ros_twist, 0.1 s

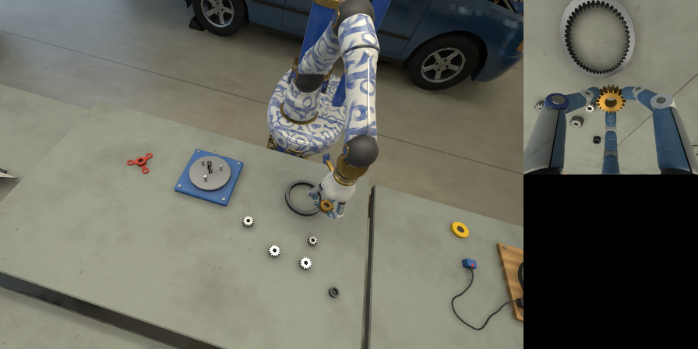R 506 169 89, 1 1 -100, -4 100 1, 37, tips 0 -26 146, 23 13 146, -23 13 146. Base. Camera 937 18 774, -56 -8 -82, -29 95 11

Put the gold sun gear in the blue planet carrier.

twist: {linear: {x: -0.010, y: -0.241, z: 0.030}, angular: {x: -0.02, y: -0.02, z: 0.14}}
gripper: {position: 0.022}
thumb: {thumb_x: 0.000, thumb_y: 0.000, thumb_z: 0.000}
index: {index_x: 0.000, index_y: 0.000, index_z: 0.000}
middle: {middle_x: 0.000, middle_y: 0.000, middle_z: 0.000}
cmd_vel: {linear: {x: 0.000, y: 0.000}, angular: {z: 0.00}}
